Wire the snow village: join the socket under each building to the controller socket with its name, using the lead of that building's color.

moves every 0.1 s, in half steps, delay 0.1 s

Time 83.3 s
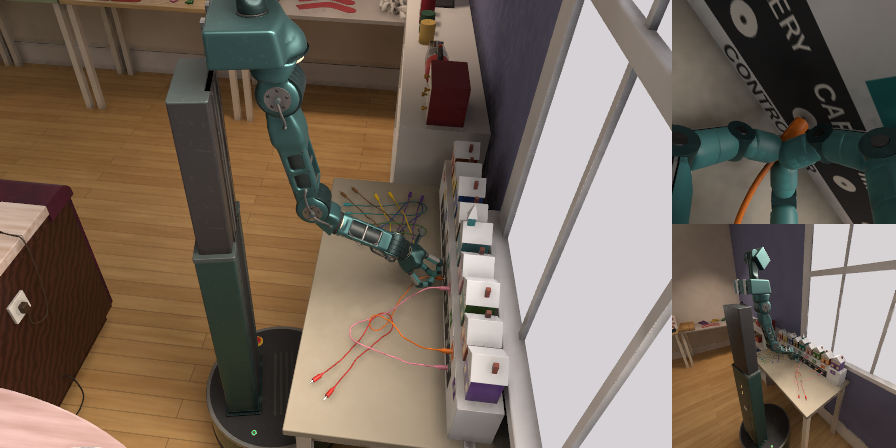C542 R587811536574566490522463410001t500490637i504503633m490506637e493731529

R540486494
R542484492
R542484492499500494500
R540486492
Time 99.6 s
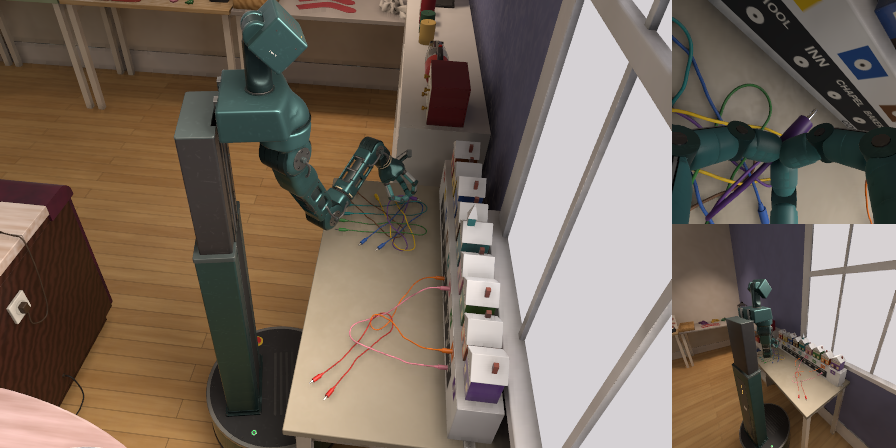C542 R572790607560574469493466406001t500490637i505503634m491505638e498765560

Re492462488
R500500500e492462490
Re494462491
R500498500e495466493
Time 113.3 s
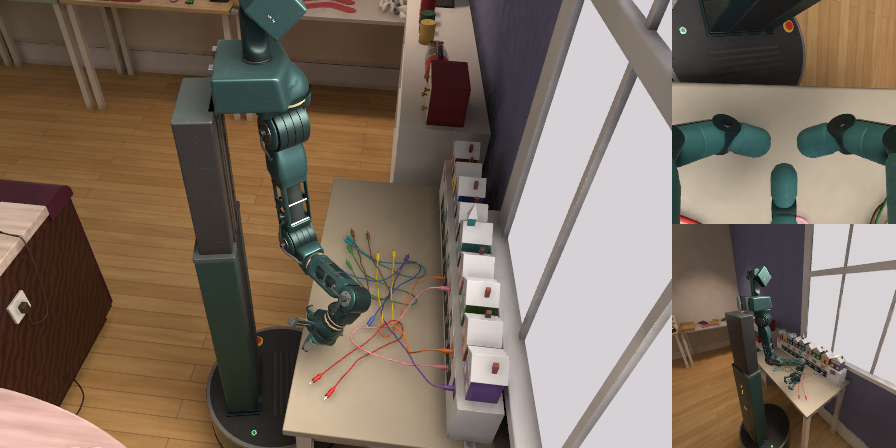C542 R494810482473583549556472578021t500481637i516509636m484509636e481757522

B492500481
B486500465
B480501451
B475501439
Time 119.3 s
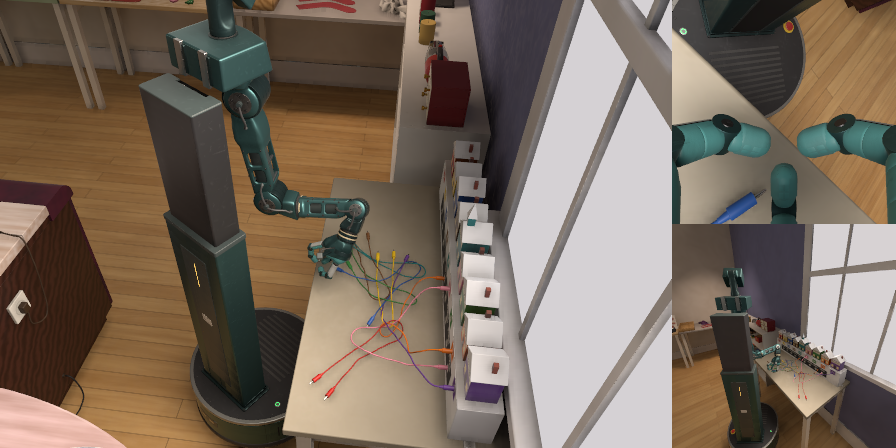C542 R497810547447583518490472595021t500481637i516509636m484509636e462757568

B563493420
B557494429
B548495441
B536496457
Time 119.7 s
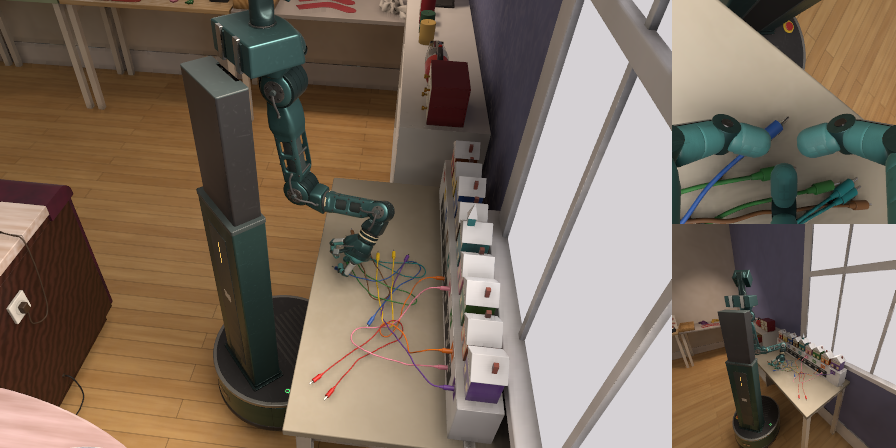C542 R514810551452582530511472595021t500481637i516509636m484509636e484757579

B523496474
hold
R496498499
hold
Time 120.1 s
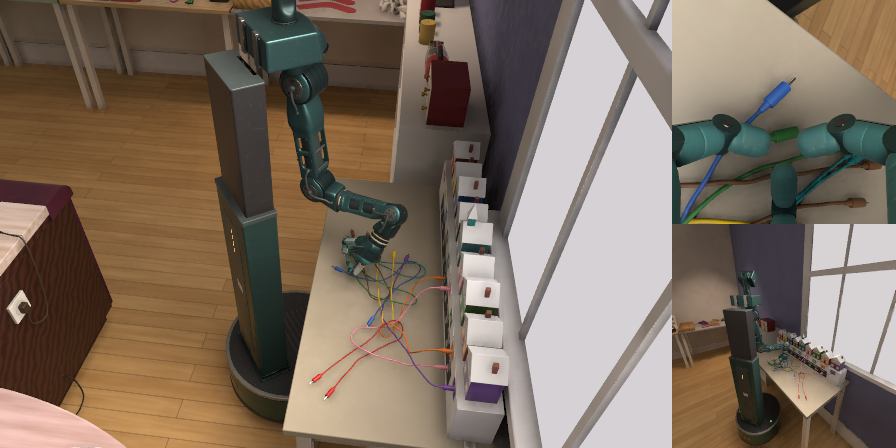C542 R521810551455582534520472594021t500481637i516509636m484509636e493757582

hold
hold
hold
hold
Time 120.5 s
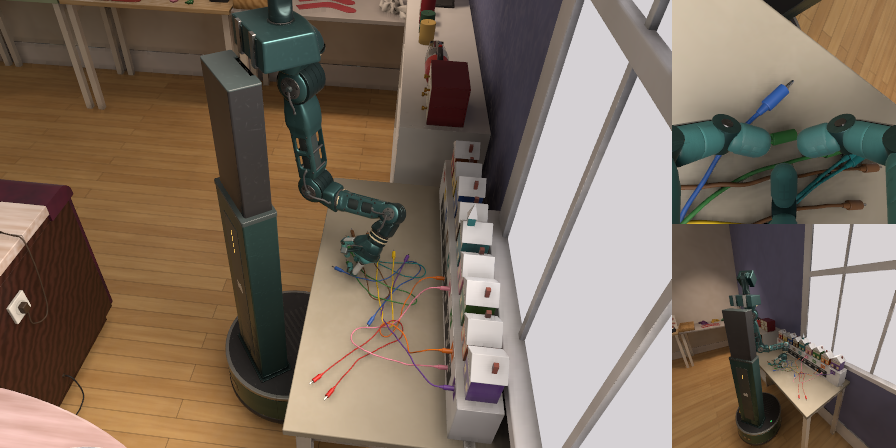C542 R520810551455583534519472594021t500481637i516509636m484509636e493757582

hold
B500500500
E489501
E464505
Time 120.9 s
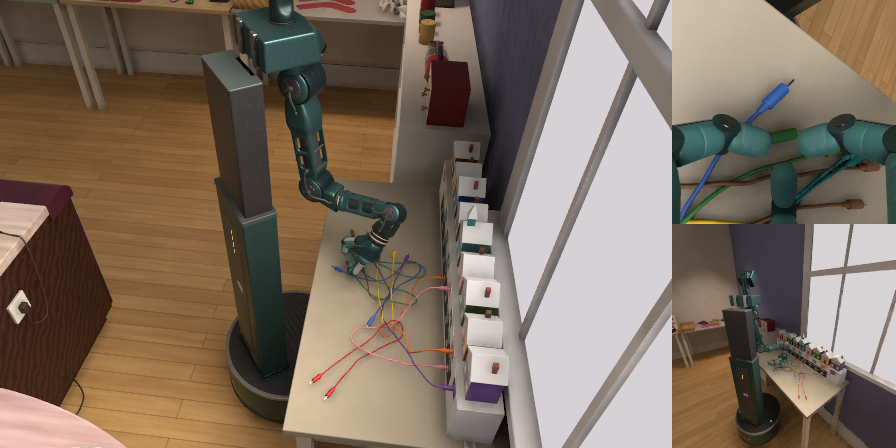C542 R520810551455583534519472594021t500481637i516509636m484509636e493757582

E430509
E396513
E372516
E361517
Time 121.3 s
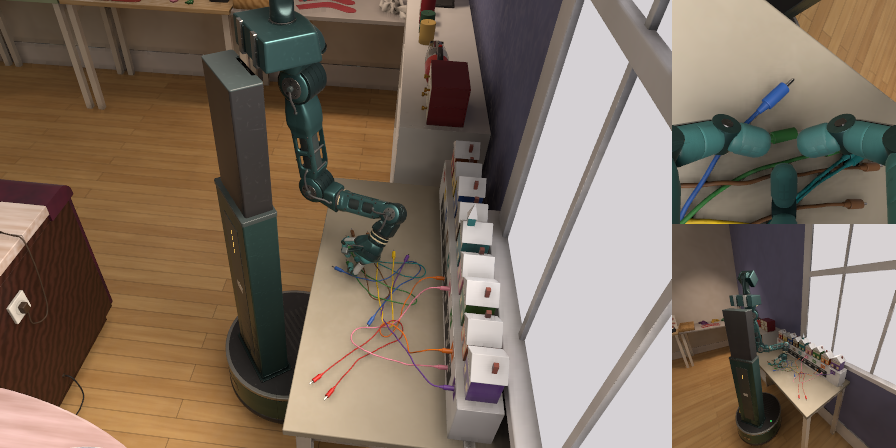C542 R521810551455582534519472594021t500481637i516509636m484509636e493757582

E366517
E386514
E420510
hold
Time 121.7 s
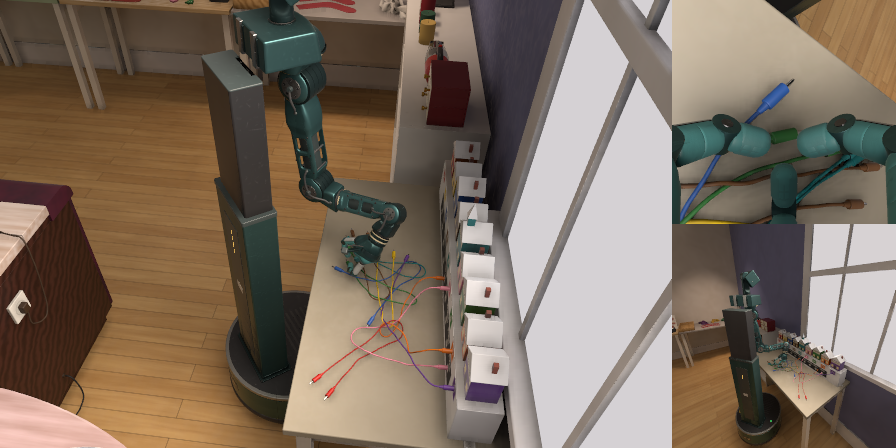C542 R520810551455583534519472594021t500481637i516509636m484509636e493757582

hold
hold
hold
hold
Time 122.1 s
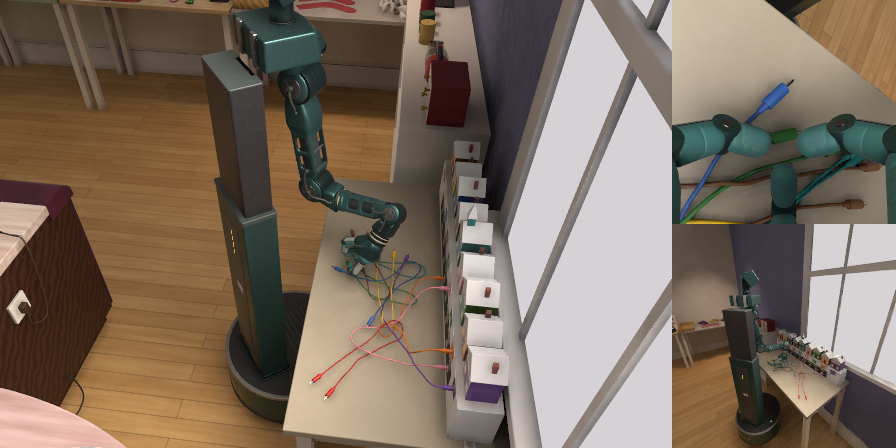C542 R520810551455583534519472594021t500481637i516509636m484509636e493757582

hold
hold
R494500487499502498500
R490502476499504498500
R491502480
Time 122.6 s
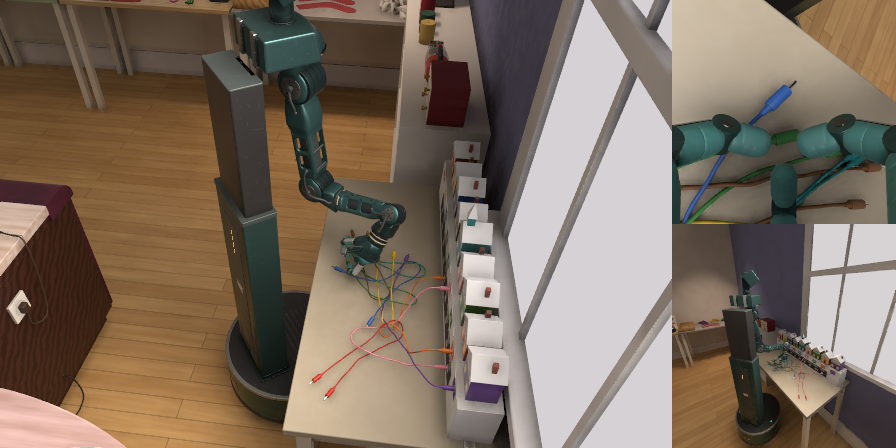C542 R519810549456583534520472594021t500481637i516509636m484509636e493757582

R497500490500502500500
hold
hold
R493510504500494500500
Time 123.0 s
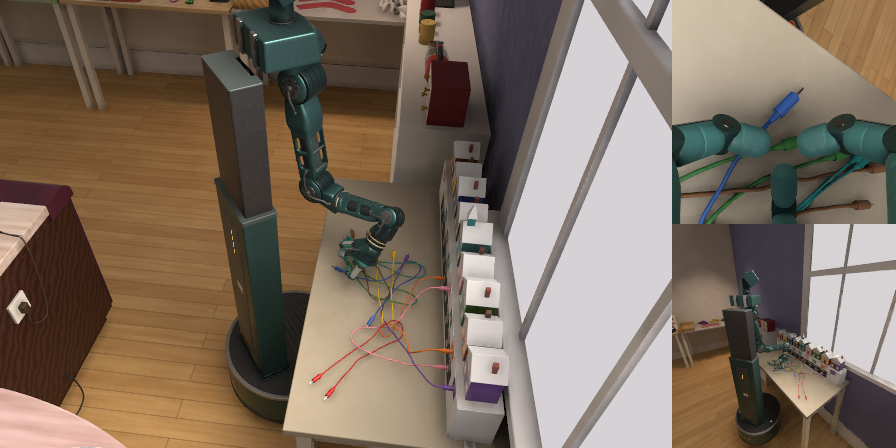C542 R519810548456583535521472594021t500481637i516509636m484509636e493757581

R486520509500490500500
R479532513500488500500
R481538512500488500500
R484540509500492500500
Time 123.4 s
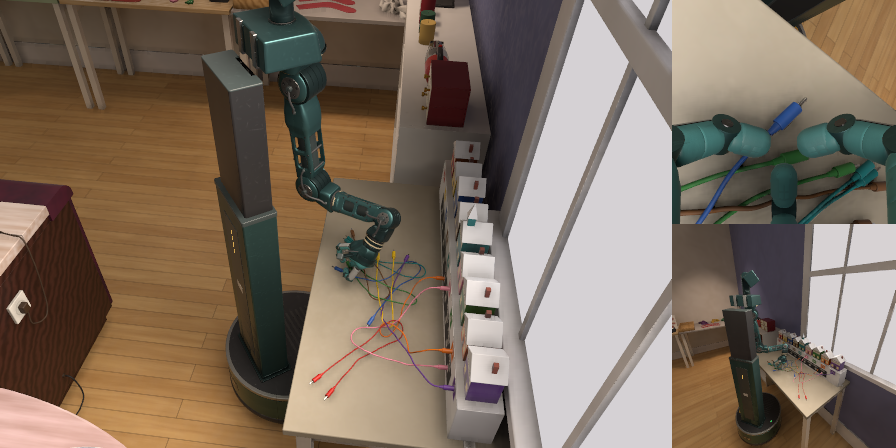C542 R515816550453583531514472595021t500481637i516509636m484509636e489757584

R491536505
R495526504
R495516504
R493508504
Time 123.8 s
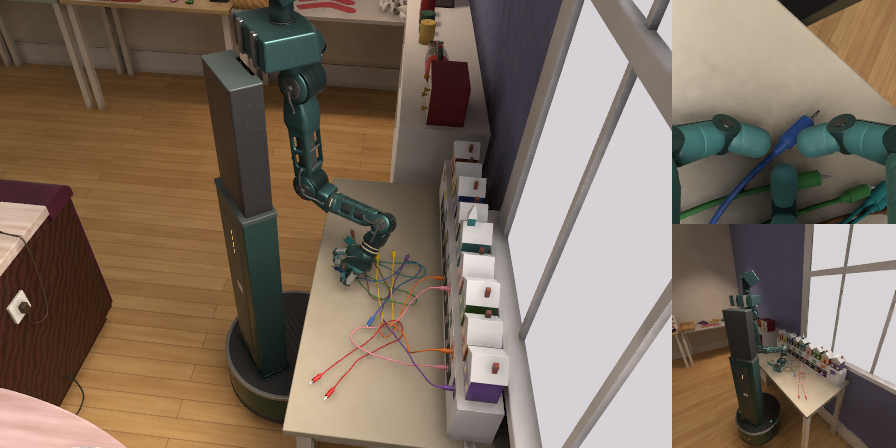C542 R514821551453583531512472595021t500481637i516509636m484509636e488757584

R488506508
R488504508m498501502
R490502507
Rm497502503
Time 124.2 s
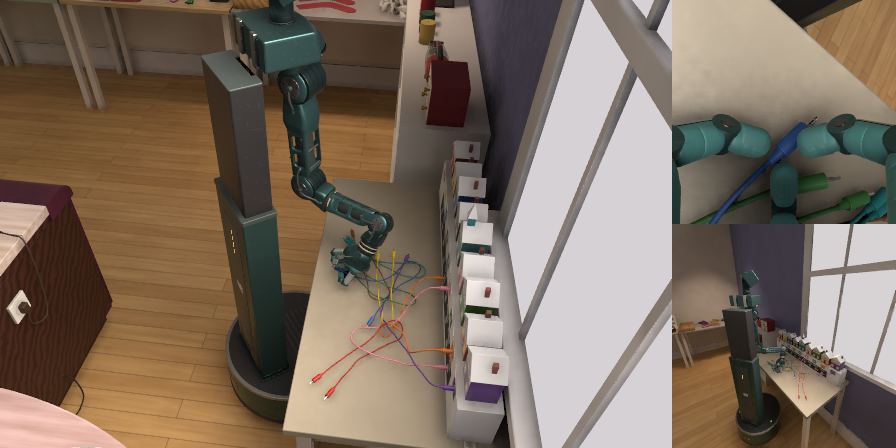C542 R513822551454583531512472595020t500481637i516509636m486508635e487757585

hold
Rm496502503
hold
hold
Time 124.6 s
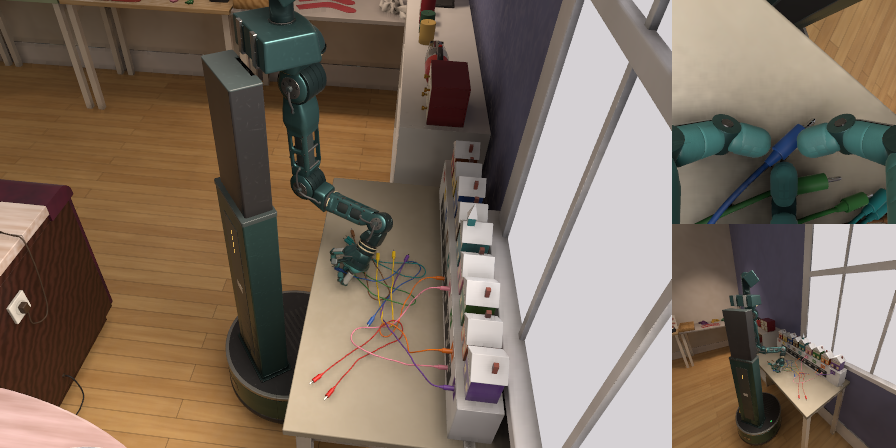C542 R512821552454583531512472595020t500481637i516509636m485509636e486758586

Rm496502503
R497504503t500503500i498499500m500500502
R497506503500498500500t500505500i496498500m503498501
R495506506501496502500t500505500i496498500
R495508504t500505500i496497500m503498501
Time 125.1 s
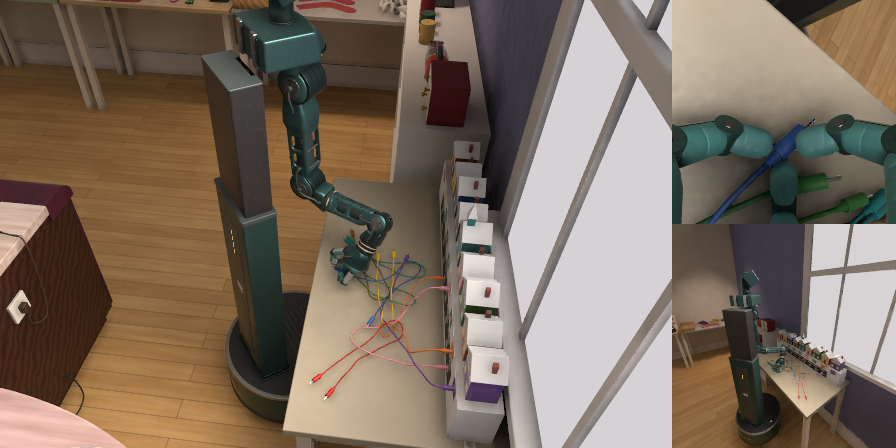C542 R512822552454583531512472595016t500483637i515509637m487508636e486758586

R497508503t500504500i496497500m503498501
Rt500499500i496497500m498501501
Ri496497500
R496504501t500502498i499499499m500500501
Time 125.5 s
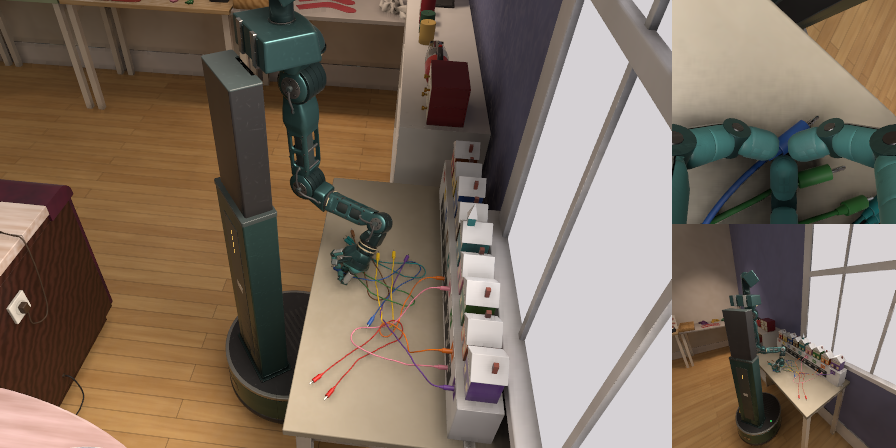C542 R512822552453583530511471595008t500486637i510506636m490506635e486757586

R496502501t500506497i496498497m504498499
R498498501
R496488501m504498498
R496476501498500501500t500505497i497498498m505497497
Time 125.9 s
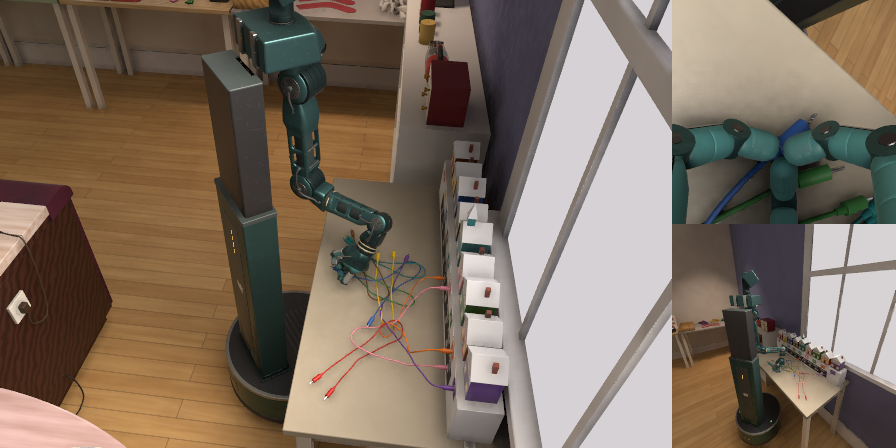C542 R512822552453583530511471595005t500487637i507504634m490506636e486758586

R498468501t500505497i497498498m506497496
R500476500
Ri498499499
hold
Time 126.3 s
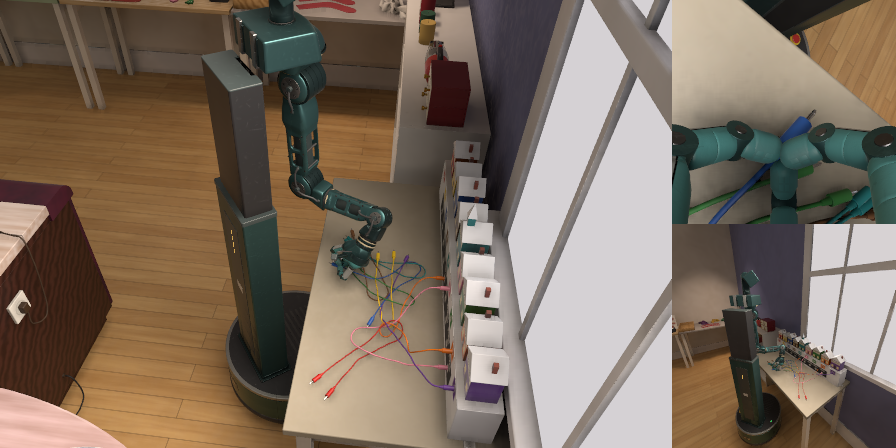C542 R511817552453583530511472595002t500489636i506503633m490506636e485758587

hold
hold
R515488522495486491500t500506496i496497497m508495494
R532478549493472483500t500507496i495497497m509495494
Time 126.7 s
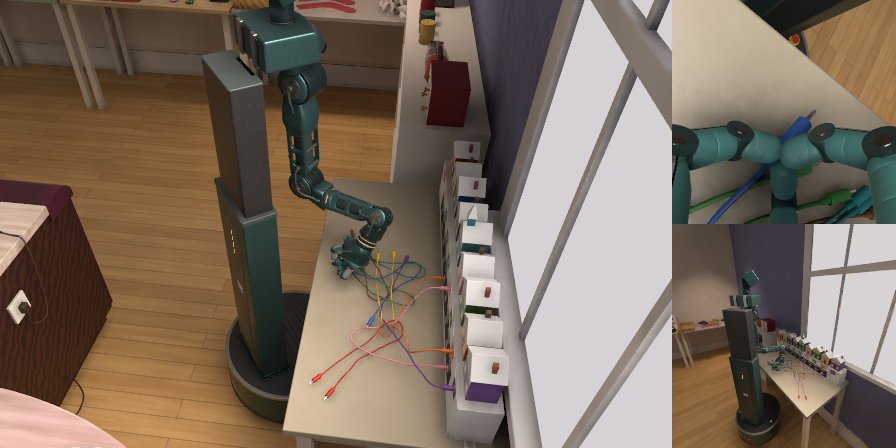C542 R512817552453583530511472595002t500489636i506503633m490506636e485758587

R546476572492460482500
R551480580495454485500t500508495i494496496m510494492
R554488586497450490500t500509494i492496495m512493491
R555496587501450496500t500510492i491495493m513492489
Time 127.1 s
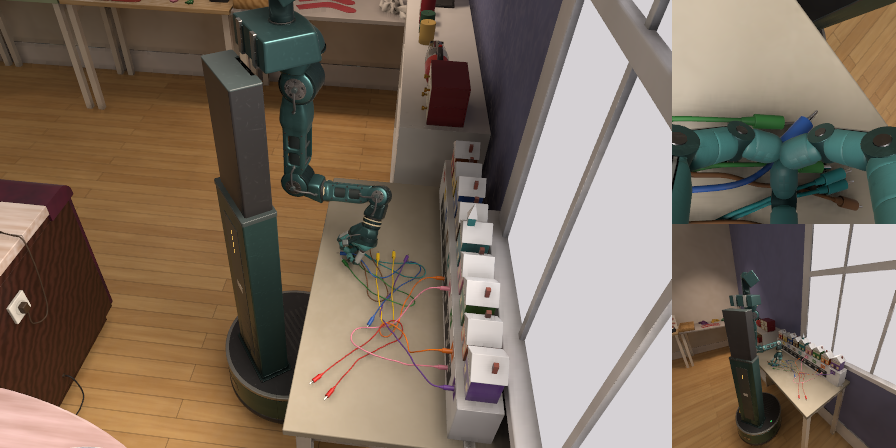C542 R520813564457589513484478596001t500490637i505503633m491505637e478757589

R556500589502452499500
R554502590502458499500
R552500592502464499500
R551500593503470501500
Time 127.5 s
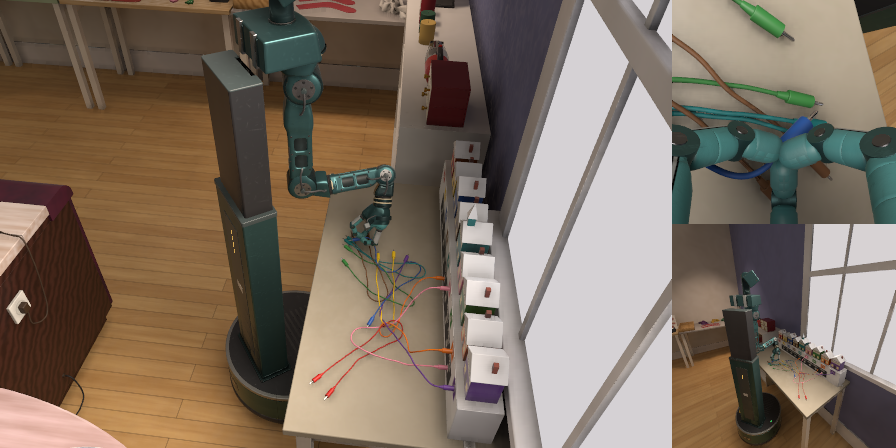C542 R531812581456590498452479585001t500490637i505503633m491505637e482758587

R547500594503476501500
R542500594502484499500
R538500595502492499500
R535500596t500510493i492496494m512493490
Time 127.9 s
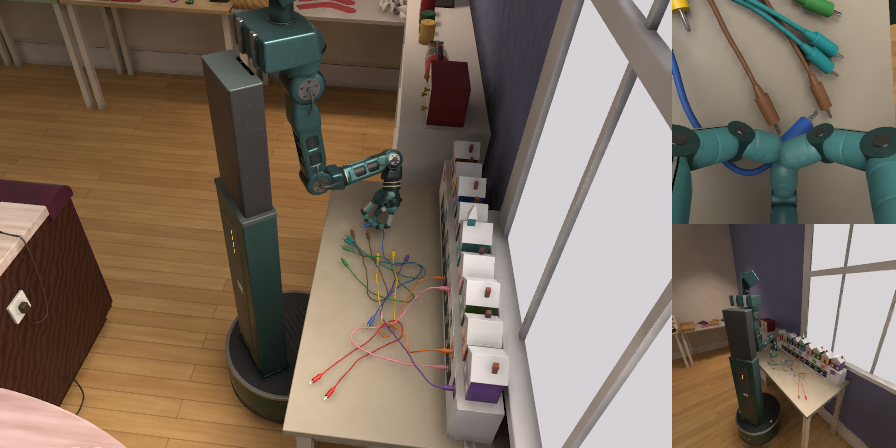C542 R540812600457590490438478575001t500490637i505503633m491505637e494757592

R533500597t500508495i495497497m510494493
R529498598i494497496m511494492
R523498600500504500500t500509494i493496495m512493491
R517500600501510502500i493496495m511494491
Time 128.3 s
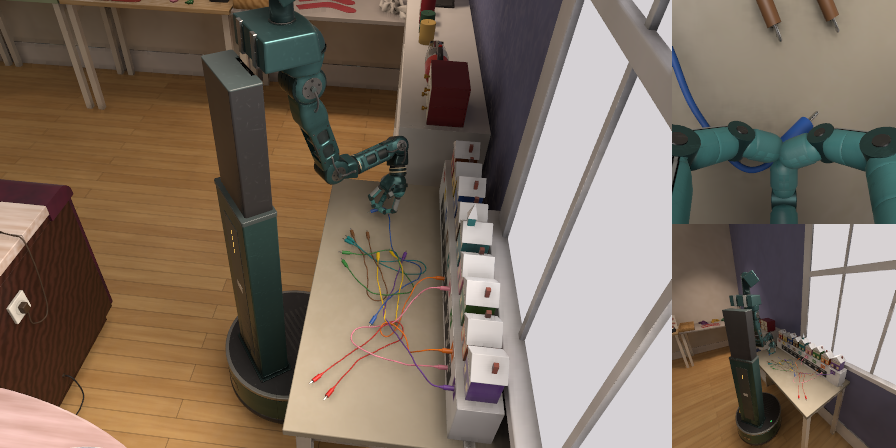C542 R548812623457590490437478575001t500490637i505503634m491505637e508752606

R510500598500526506500i492496494m512493490
R507498594501542510500t500511492i491495493m513492489
R504498585502550512500
R502498573502552514500
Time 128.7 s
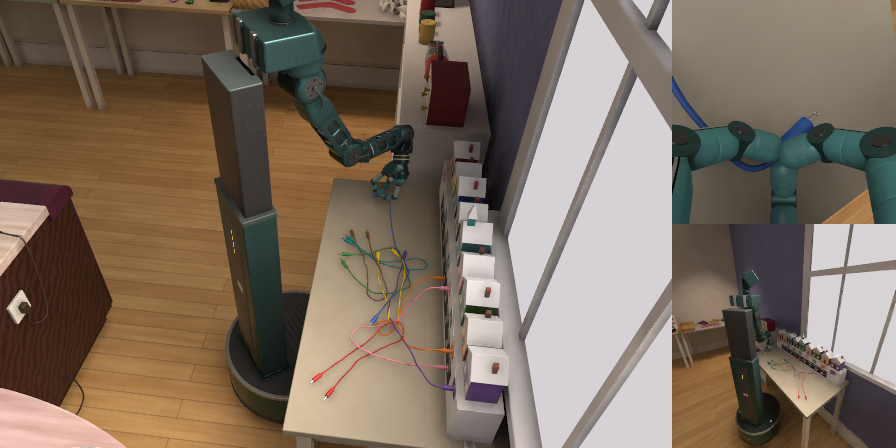C542 R549812640452588497451476584001t500490637i505503634m491505637e518745616

R499498557502546512500m514492489
R499498542501536510500
R499500523502522506500
Rt500510493i492495494m512493490
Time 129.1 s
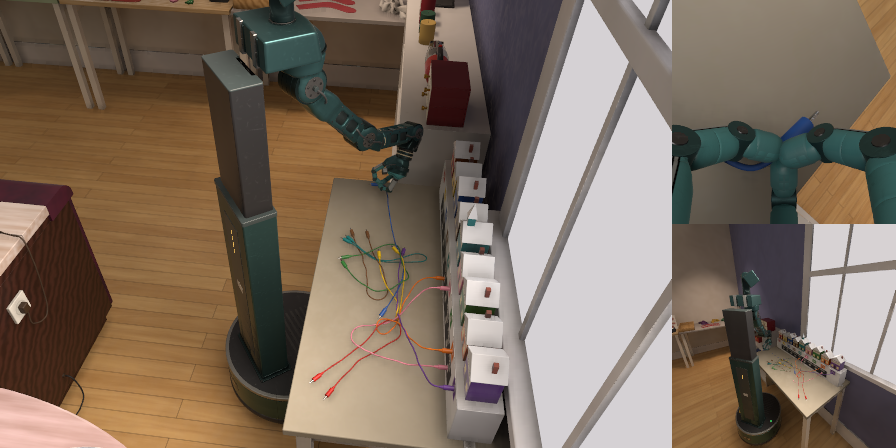C542 R549812654447583515484473595001t500490637i505503634m491505637e529735624

Rt500508494i494496496m511494492
hold
R499500503500502500500
R493498517501514504500
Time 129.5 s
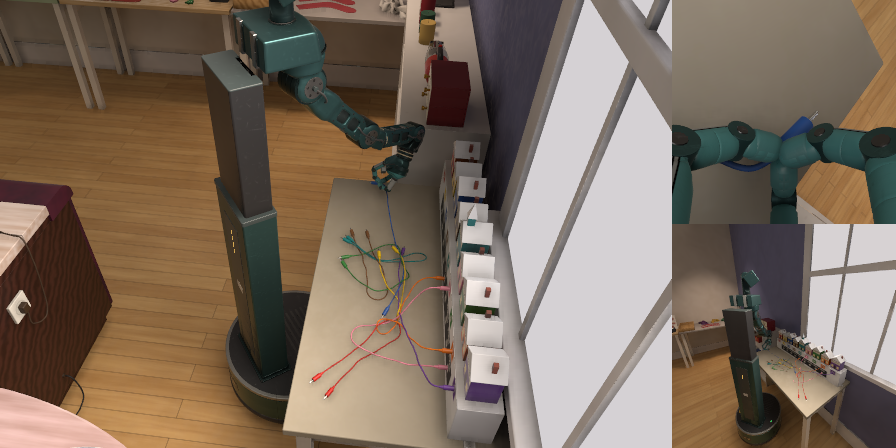C542 R549812654447583517486472595001t500490637i505503634m491505637e529735623

R484496536504530507500
R480496550506540511500
R478496557506546513500
R479494561508548512500
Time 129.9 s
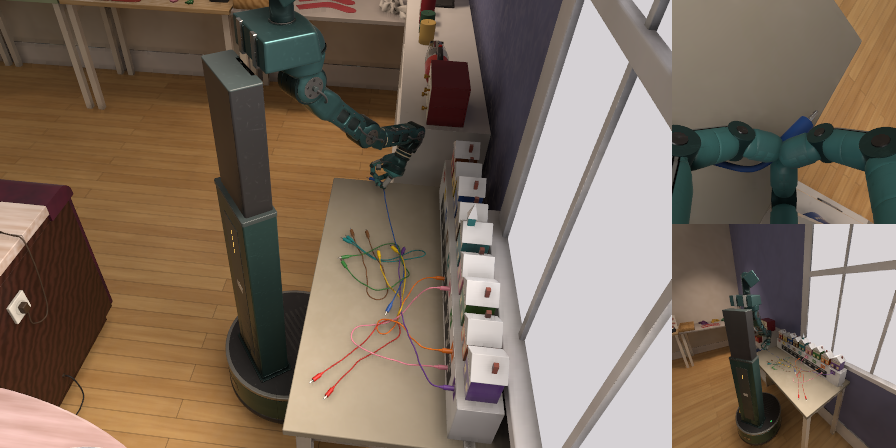C542 R546811661447580528504470595001t500490637i505503634m491505637e530734624

R480494563507548510500
R480494563509546510500
R483494564509544508500
R485496564509542508500
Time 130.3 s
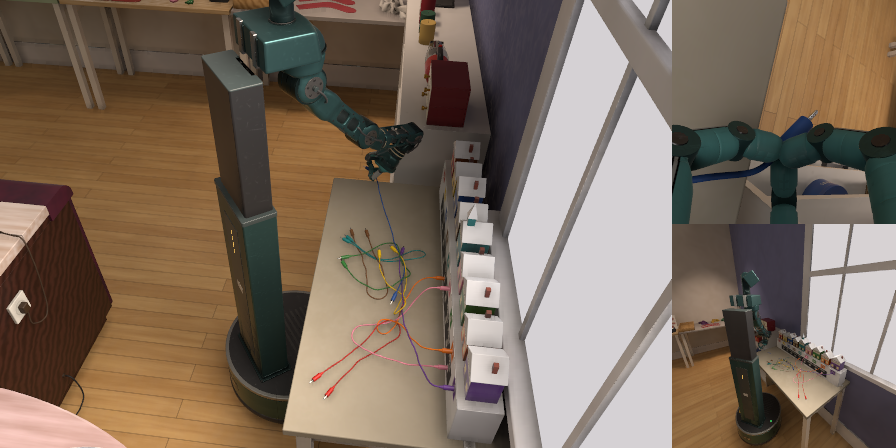C542 R543810675454575549538467586001t500490637i505503634m491505637e528736623

R486496563510538505500
R488496556510534505500
R490498549508530504500
R492498542507524502500
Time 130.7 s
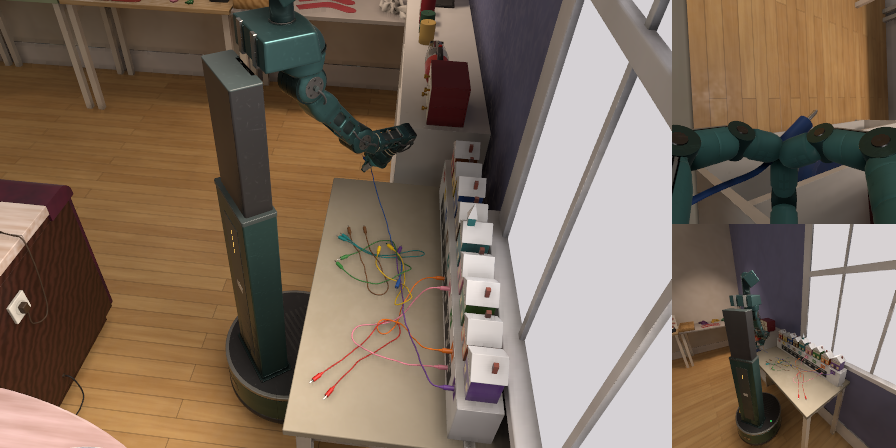C542 R540809687467569564561464571001t500490637i505503634m491505637e523739622

R494498533504516501500
R497498518503508501500
R500500506
hold
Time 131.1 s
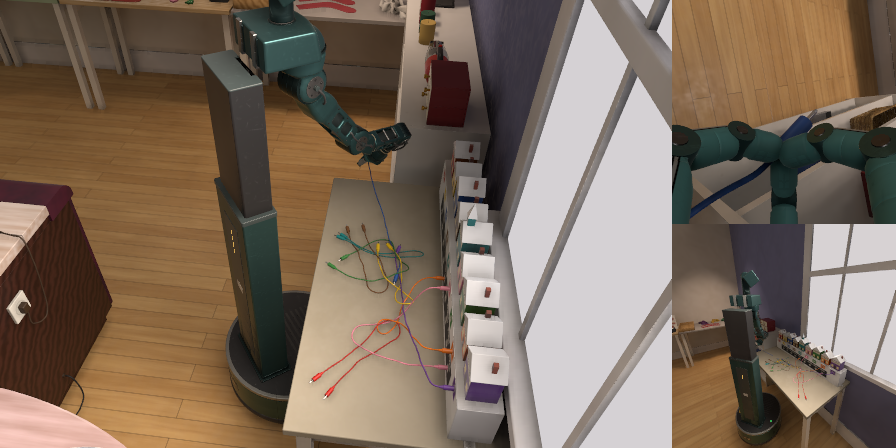C542 R539808694475567570570463561001t500490637i505503634m491505638e521741623

R500500500
hold
hold
R498498520504512501500
R497494543509522501500
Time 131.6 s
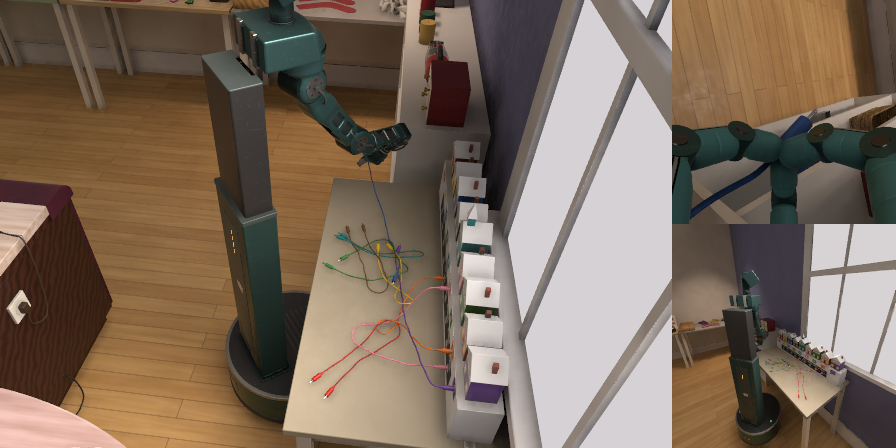C542 R539808694474567570570463561001t500490637i505503634m491505638e521740623

R496490560511530503500
R496488566511532503500
R495488569511534503500
R495486571511534501500
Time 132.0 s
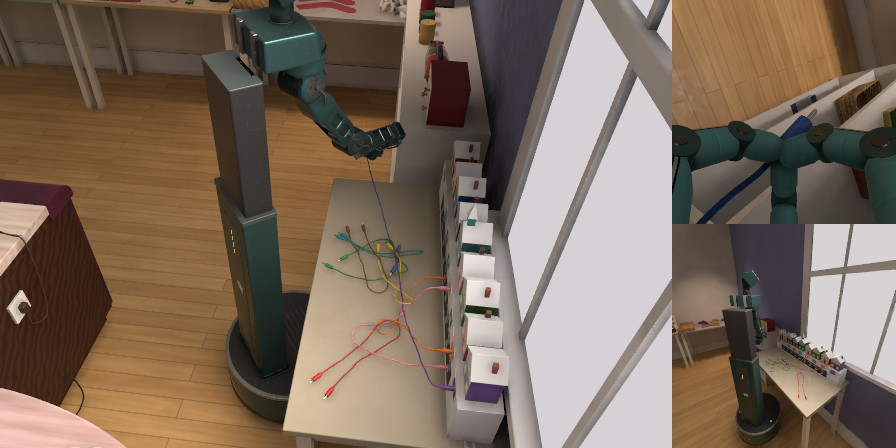C542 R539806707490561579582460542001t500490637i505503634m491505638e516742624

R497484570510532499500
R497482570508530499500
R499480570506528500500
R499480570504528501500
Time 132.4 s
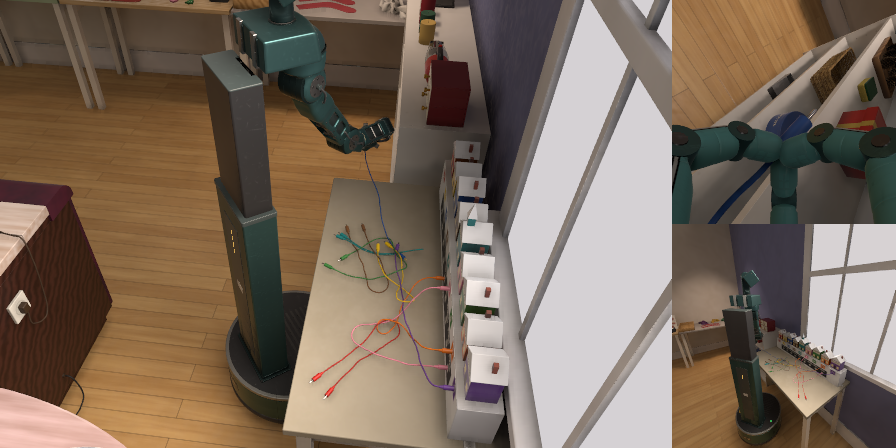C542 R539803720506556582588458522001t500490637i505503634m491505638e513742627

R499476570504526499500
R498476568504526499500
R500474567504524499500t500509494i493496495m511494491
R499474563502522499500t500510493i492496494m512493490
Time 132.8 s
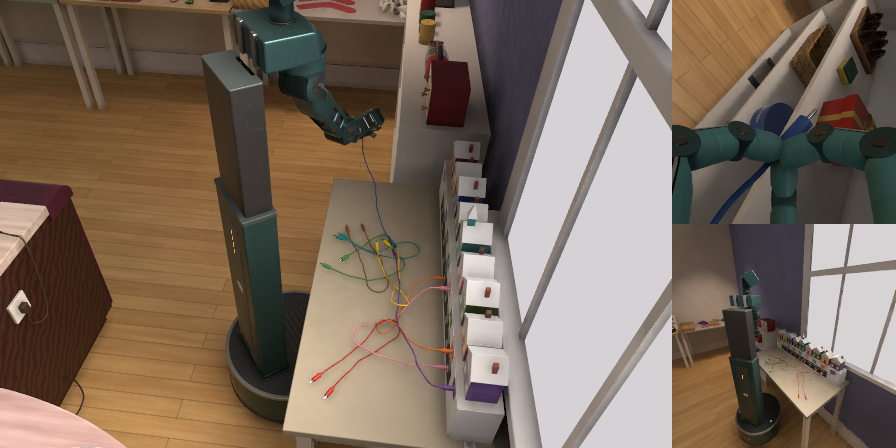C542 R539799734522554581591458504001t500490637i505503634m491505638e511738634

R501474556502518499500
R501476548502516499500t500509494i493496495m511493491
R502480539500512500500
R500484532500508500500
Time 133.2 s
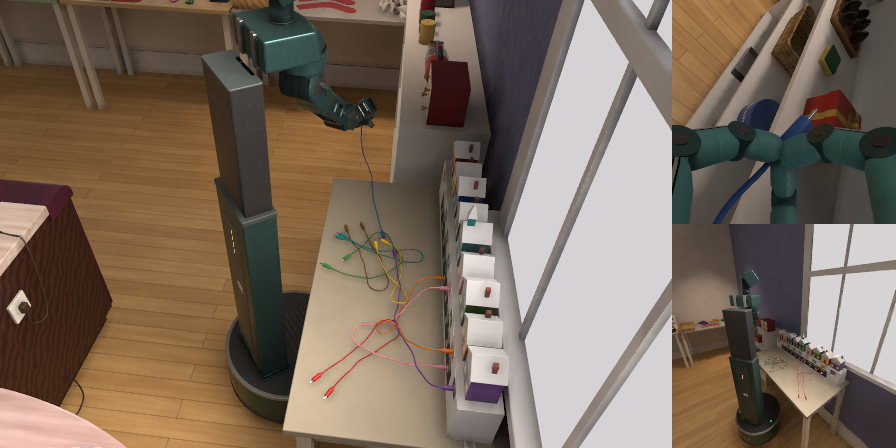C542 R540793747534553578590458490001t500490637i505503634m491505638e510729646

R501490516
R500496506500502500500
hold
hold
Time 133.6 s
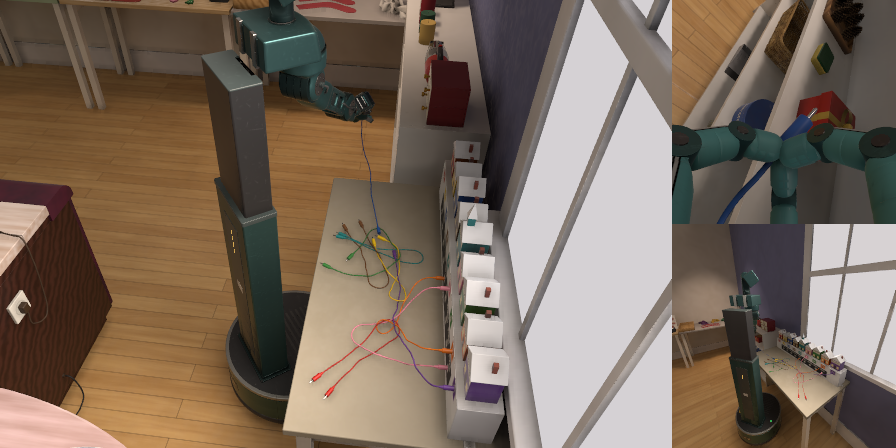C542 R540792750536553577590458487001t500490638i505503634m491505638e511725649

hold
hold
hold
hold
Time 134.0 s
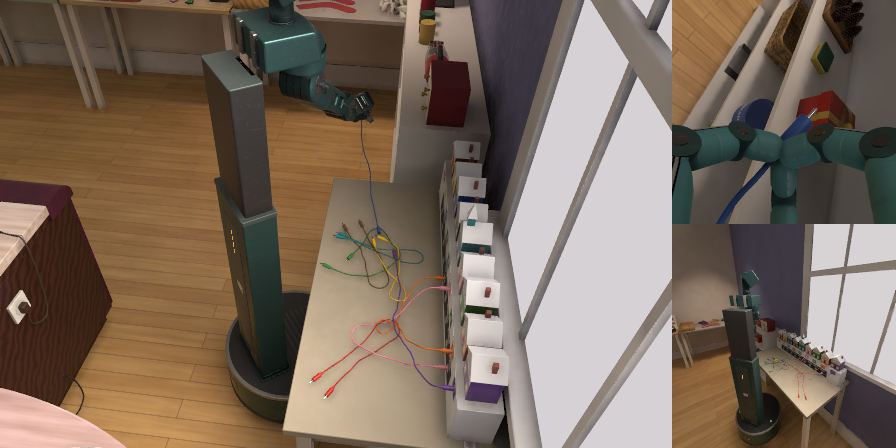C542 R540792750536553577590458487001t500490638i505503634m491505638e511725649

hold
hold
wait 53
R499476498494500502500
R498448494487502506500
